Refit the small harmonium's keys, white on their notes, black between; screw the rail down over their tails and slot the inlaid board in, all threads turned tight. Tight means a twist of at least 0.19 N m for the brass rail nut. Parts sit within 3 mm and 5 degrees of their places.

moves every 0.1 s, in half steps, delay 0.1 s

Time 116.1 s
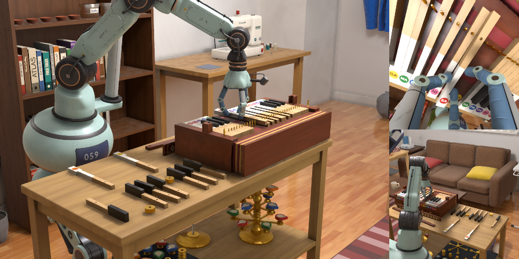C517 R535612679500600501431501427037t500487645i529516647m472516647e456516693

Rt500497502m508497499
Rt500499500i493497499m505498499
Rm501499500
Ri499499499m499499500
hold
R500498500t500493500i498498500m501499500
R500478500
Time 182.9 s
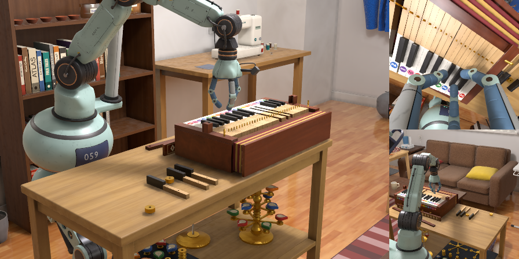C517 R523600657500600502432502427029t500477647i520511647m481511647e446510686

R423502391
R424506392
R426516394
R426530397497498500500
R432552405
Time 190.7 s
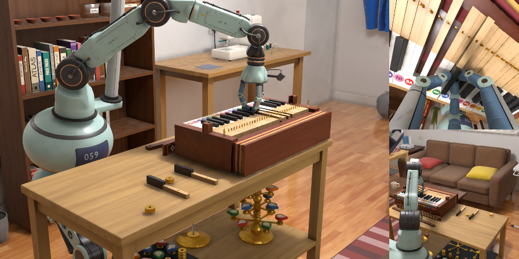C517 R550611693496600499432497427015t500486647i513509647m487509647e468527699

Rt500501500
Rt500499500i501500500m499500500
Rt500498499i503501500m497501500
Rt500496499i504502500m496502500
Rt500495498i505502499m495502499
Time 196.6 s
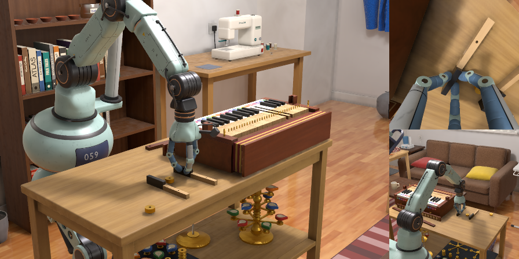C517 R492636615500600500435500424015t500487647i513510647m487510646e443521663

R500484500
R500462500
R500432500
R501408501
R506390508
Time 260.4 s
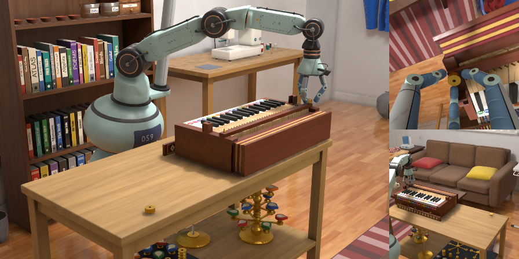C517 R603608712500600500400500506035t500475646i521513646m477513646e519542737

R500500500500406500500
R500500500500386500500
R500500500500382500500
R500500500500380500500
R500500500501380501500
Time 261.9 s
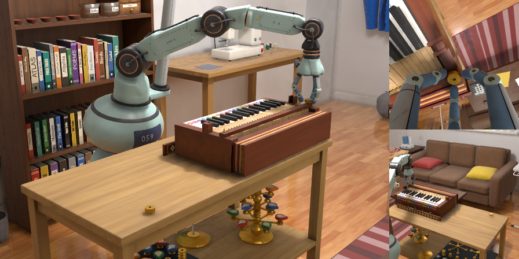C517 R603608711501600500600499507035t500475646i522513646m478513646e519542737

R500500500501380501500
R500500500501382501500
R500500500500382500500
R500500500500380500500
R500500500500380500500
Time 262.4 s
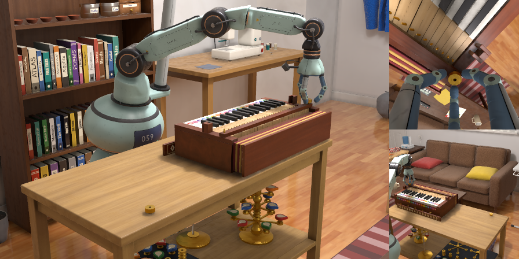C517 R603608711500600500547500588035t500475646i522513646m478513646e519542737

R500500500500382500500
R500500500500380500500
R500500500500380500500
R500500500500382500500
R500500500500390500500
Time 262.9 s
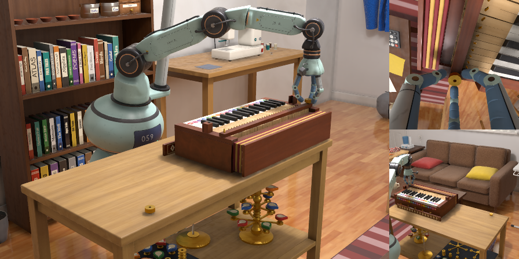C517 R603608711500600500432500574035t500475646i522513646m478513646e519542737

R500500500500430500500
R500500500500474500500
hold
hold
Rt500505500i497498500m504498500
hold
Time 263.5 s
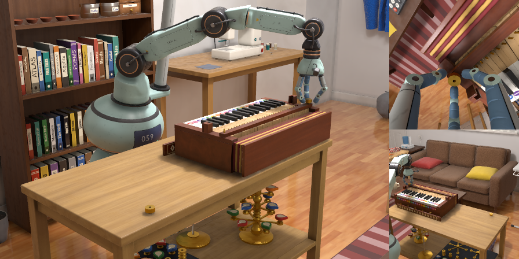C517 R603608711500600500413500549035t500475646i522513646m478513646e519542737

Rt500505500m504498500
Rt500505500i497498500m504497500
Rt500504500i497498500m504497500
Rt500505500i497498500m499500500
R500500500t500499500i497498501
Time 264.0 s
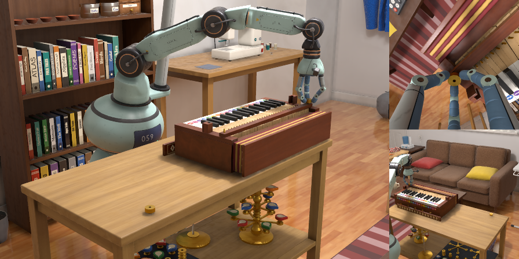C517 R603608712500600500413500549023t500482647i517510646m482511647e519542737

Rt500501499i501500500m502499499
Rt500507497i494496497m510494496
Rt500512495i488493493m515491493
R500500500500508500500t500512495i487493493
R500500500500548500500
R500500500500594500500m513491493
R500500500500614500500i487494493m513490493
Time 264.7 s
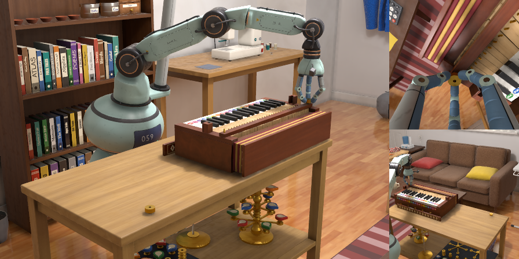C517 R603608711500600500428500570020t500484646i516508646m484511646e519542737

R500500500500618500500t500512494i485493492m515489492
R500500500500620500500t500514493i483492490m517487490
R501498501499620499500t500515493i481492490
R501498501499620499500
R503498500500620500500
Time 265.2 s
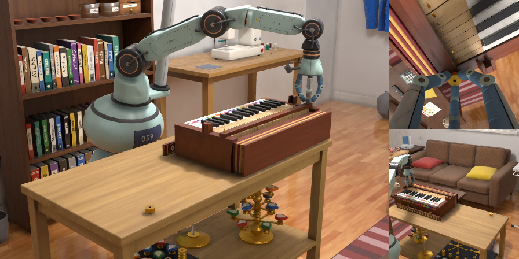C517 R602608712500600500531500595020t500484646i516508646m484511646e519542737

R503498500500620500500m516486490
R503500500500618500500
R504500498499618499500
R503498497499618499500
R503498497499620499500i480494489
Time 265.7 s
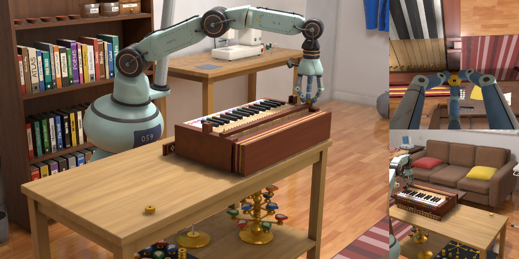C517 R602608712500600500599500514020t500483647i517507646m485510646e519542737

R503500497500620500500
R503498497500620500500
R501498496499620499500
R501498496499618499500
R501498496499618499500i481495490m516487490
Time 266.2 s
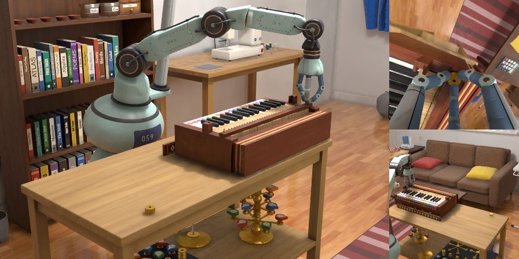C517 R602608712500600500556500417020t500483647i516507645m484509646e519542737

R500498494499620499500
R500498494499620499500
R498498496500620500500
R498498496500622500500
R498498496499622501500
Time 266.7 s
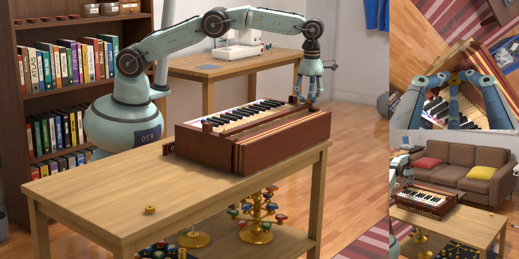C517 R603608712500600501449501414020t500483647i515508645m483509646e519542737

R497498497497618500500
R497498497497618500500
R499498499500612500500t501516492i483493491m518487489
R499498499500570500500
hold
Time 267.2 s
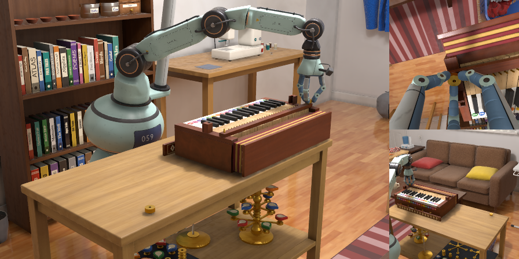C517 R603608712501600501400501501020t500483647i515509645m483509647e519542737

hold
hold
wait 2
R497496500
hold
hold
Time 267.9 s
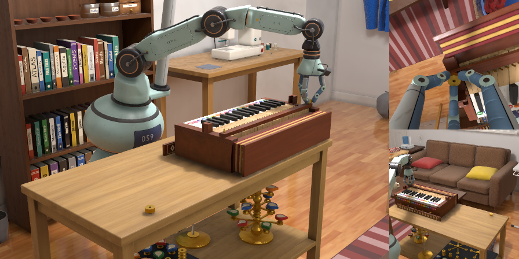C517 R603608712501600500400501505020t500483647i515508645m483509647e519542737

Rt500508496i491496496m510494495
Rt500499500i499500500m501500500
Rt500498500i502501500m498501500
Rt500497500i503502500m497502500
Rt500493499i506504499m495503499
Rt500493499i505503500
Rt500496500i503502501m499502500
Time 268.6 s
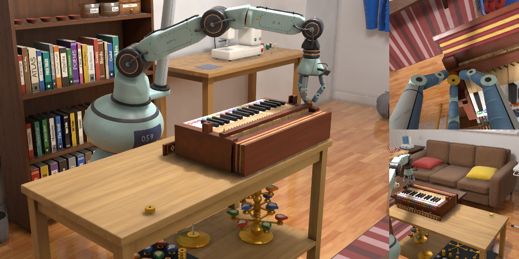C517 R602608712500600500400500505028t500478647i518510646m479511647e519541737

hold
R500500500500474500500t500501500
R500500500500426500500
R500500500500394500500
R500500500500384500500
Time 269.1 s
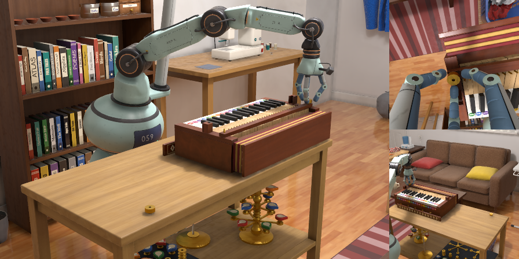C517 R602608712500600500402500480035t500474647i521512647m478513647e519541737

R500500500500380500500i501500500
R500500500500378500500
R500500500501380501500
R500500500501380501500
R500502500500382500500
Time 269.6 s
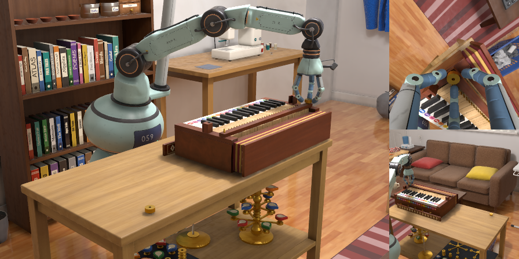C517 R602608712500600500475500403035t500475646i522512647m478513647e519542737

R500500500500382500500
R500500500500382500500
R500500500501382501500
R500500500501380501500
R500500500500380500500
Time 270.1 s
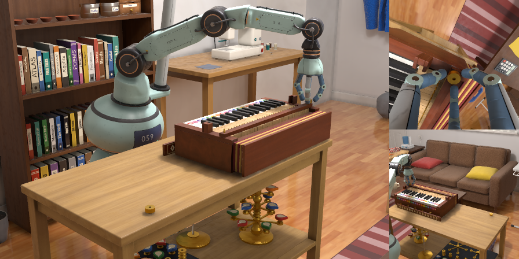C517 R602608712500600500576500435035t500475646i522512647m478513647e519542737

R500500500500380500500
R500500500500380500500
R500500500501380501500
R500500500501380501500
R500500500500380500500
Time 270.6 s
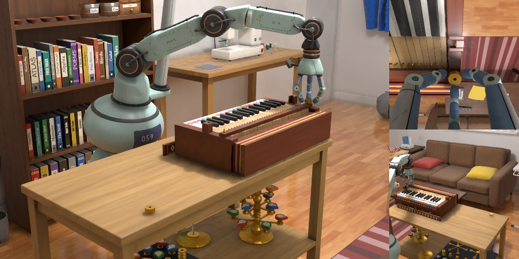C517 R602608712500600500592500540035t500475646i522512647m478513647e519542737

R500500500500382500500
R500500500500382500500
R500500500500380500500
R500500500500380500500
R500500500500382500500
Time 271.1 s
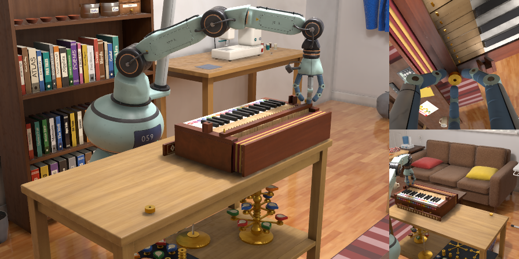C517 R602608711500600500492500600035t500475646i522512647m478513647e519541737

R500500500501382501500
R500500500501380501500
R500500500500408500500
R500500500500454500500
hold
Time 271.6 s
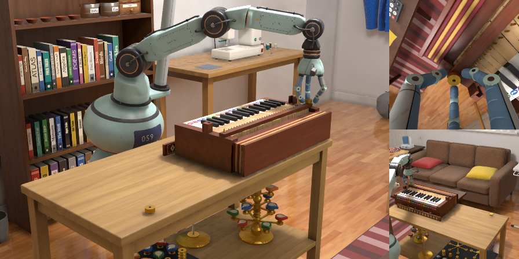C517 R602608712500600500414500551035t500475646i522512647m478513647e519542737

hold
hold
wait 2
R500502500
hold
hold
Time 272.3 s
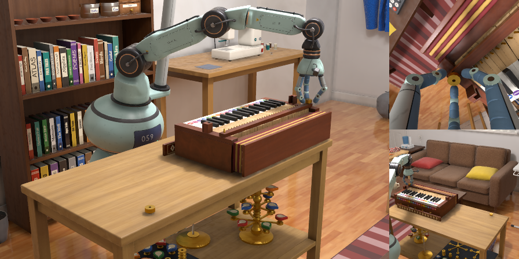C517 R602608712500600500413500549035t500475646i522512647m478513647e519542737

hold
Rt500505500i495498500m504497500
hold
Rt500505500i495498500m504497500
Rt500505500i495497500m502499500
Rt500505500i495497500m500500499
R501500499t500499500i495497500
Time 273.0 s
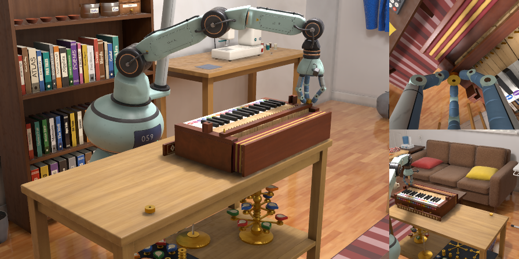C517 R602608712500600500413500549025t500480647i517510647m481511647e519542737

Rt500504498i495497497m506496497
Rt500510495i488493493m515491494
Rt500513494i485491491m518490492
hold
R500500500500524500500i485491491
R500500500499566499500i485490491
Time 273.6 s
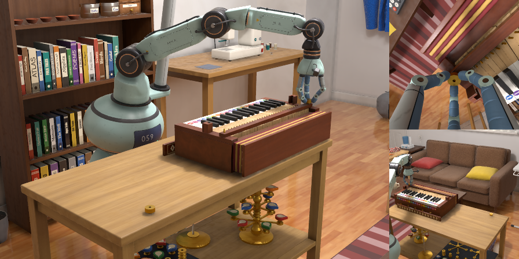C517 R602608712500600500413500549021t500483646i515509647m482510646e520543737

R500500500499594499500t500512494i484491490
R500500500500604500500t500513494i482491489m517489491
R501500499500606500500t500515493i479490488m518487490
R501500499500606500500t500516492i477489486m519486488
R500500500500604500500
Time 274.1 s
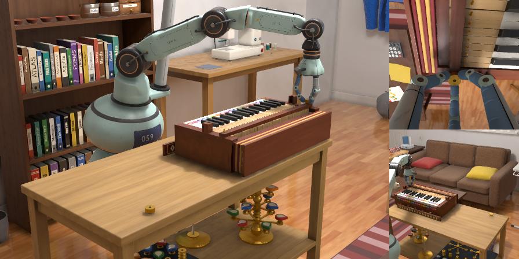C517 R602608712500600500477500597020t500483646i516508646m484511646e519542737

R501500499500604500500
R501500499499604499500
R501498499497606500500
R501498499500606500500
R501500499500604500500
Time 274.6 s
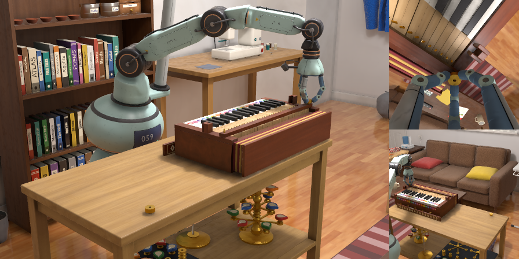C517 R602608712500600500568500573020t500483646i516508647m484510646e519542737

R501500499500606500500
R503500497499606499500
R503498497499582499500
R501498499500540500500i476491486m517488490
R501500496500510500500
